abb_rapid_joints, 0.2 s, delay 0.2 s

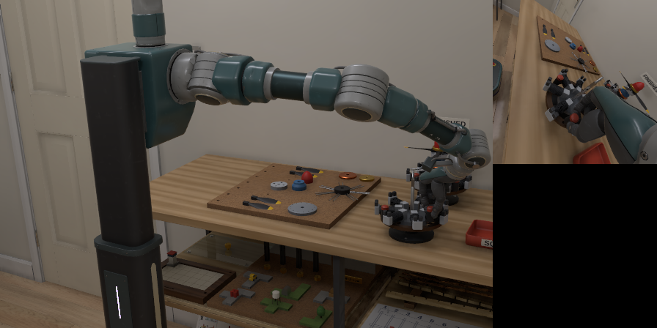R joints 56 88 -92 57 157 -66 -110, 361 -590 94, 5 5 -100, 62 78 7, 4, tips 15 33 124, 16 59 125, 7 45 63, -11 43 56, -22 42 51. Torso joints 777. Base. Camera -1105 -952 695, 82 49 -30, 50 -86 -5
MoveAbsJ [55.8,88.4,-92.0,57.4,156.6,-66.2,-110.4], vmax, fine, tool0;
g_MoveTo 4.2;
Set_thumb [14.6,32.9,123.8];
Set_index [15.7,59.4,125.0];
Set_middle [6.8,44.7,62.6];
Set_ring [-10.5,42.8,55.8];
Set_little [-22.0,41.6,50.8];
Set_torso [776.8];
Set_base [0.0,0.0,0.0];

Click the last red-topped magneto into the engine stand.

MoveAbsJ [54.6,87.9,-92.2,54.6,161.9,-69.6,-113.8], vmax, fine, tool0;
g_MoveTo 0.0;
Set_thumb [17.0,51.6,117.1];
Set_index [18.9,40.9,117.8];
Set_middle [6.8,44.7,62.5];
Set_ring [-10.8,43.0,55.4];
Set_little [-21.3,40.8,51.0];
Set_base [0.0,-0.1,0.0];
